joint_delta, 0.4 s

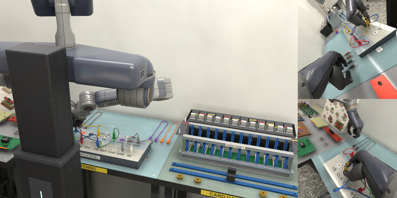R joints -3 70 -106 108 28 -60 108, 266 189 82, -25 36 -90, 87 49 -5, 0, tips 14 37 124, 16 56 125, 7 45 63, -10 43 56, -22 41 51. L joints 69 77 -98 74 118 -77 -92, 442 326 72, 0 0 -100, 1 100 0, 6, tips 18 -32 107, 18 -62 108, 7 -44 74, -10 -40 66, -22 -39 59. Torso joints 560. Base. Camera -829 -551 787, 88 28 -39, 31 -95 1

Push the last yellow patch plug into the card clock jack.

R501488493491487507500500t505530487i506471485m500500500r500500500l501500501 L500500500500500500500501t500500500i500500501m500500499r500500500l501500500
